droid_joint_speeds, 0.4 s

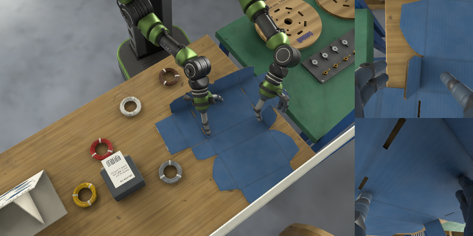R joints -14 22 74 -25 -58 -106, 695 -70 18, 28 33 -90, -71 70 3, 126, tips 0 -76 145, 12 76 146, -12 74 147. L joints -3 43 45 43 -67 73, 802 118 60, 45 0 -90, -1 -100 0, 82, tips 0 51 146, 12 -50 147, -12 -48 147. Torso joints 615. Base. Camera 1121 -449 1217, -36 19 -91, 45 89 0

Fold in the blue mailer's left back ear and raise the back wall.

[0.00, 0.00, 0.00, 0.00, 0.00, 0.00, 0.05, 0.000, 0.005, 0.000, 0.000, -0.003, 0.000, 0.000, 0.000, 0.000, 0.00, 0.00, 0.00, 0.00, 0.00, 0.00, 0.64, 0.000, -0.052, 0.000, 0.000, 0.042, -0.001, 0.000, 0.039, -0.001, 0.000, 0.000, 0.000, 0.000]
